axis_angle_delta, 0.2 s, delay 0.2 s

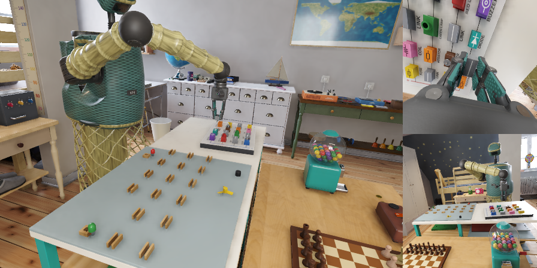R 618 236 112, 0 -1 -100, -91 -42 0, 22. Base. Camera 1306 -755 441, -59 73 -34, 77 64 5

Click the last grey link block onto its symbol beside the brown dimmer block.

position: -1.3 2.7 -2.6; rotation: 0.99 -0.08 0.10 0.4; gripper: 0.0
base: 0.0 0.0 0.0
